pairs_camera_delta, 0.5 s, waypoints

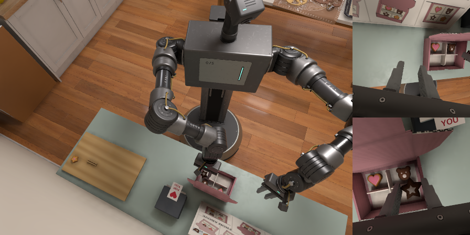R 131 272 1071, -8 67 74, -89 -38 24, 38. L 362 315 931, -29 50 81, -78 -61 10, 28. Base. Camera 1181, -7 -43 -90

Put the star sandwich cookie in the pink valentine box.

R: position x=+103 y=+28 z=-1 rotation rx=-0.3 ry=+0.2 rz=-0.2 grip=-4 | L: position x=+0 y=+0 z=+0
